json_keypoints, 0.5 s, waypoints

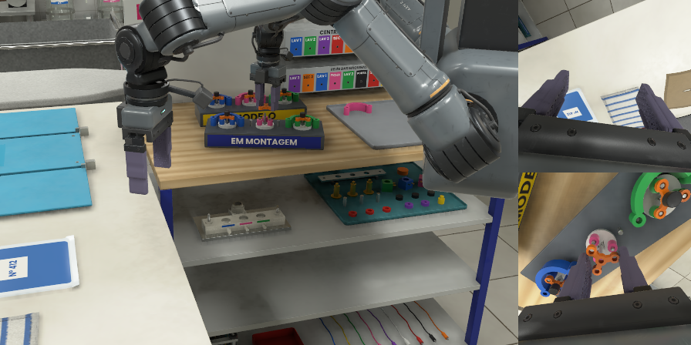R 531 -498 118, 0 0 -100, -95 30 0, 39. L 529 415 306, 0 0 -100, 0 100 0, 94. Base. Camera 144 1347 770, 20 -89 -42, -97 -22 2
{"right": {"points": [531.3, -497.8, 238.4, 559.4, -506.5, 118.4, 503.1, -488.6, 118.5]}, "left": {"points": [529.3, 414.8, 426.3, 529.4, 472.0, 306.4, 529.3, 358.0, 306.2]}, "base": [0.0, 0.0, 0.000]}

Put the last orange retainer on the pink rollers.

{"right": {"points": [532.8, -495.2, 232.4, 559.0, -503.3, 112.4, 506.4, -486.5, 112.5]}, "left": {"points": [528.8, 414.4, 425.6, 528.8, 471.4, 305.6, 528.7, 357.4, 305.6]}, "base": [-0.2, 0.0, 0.000]}
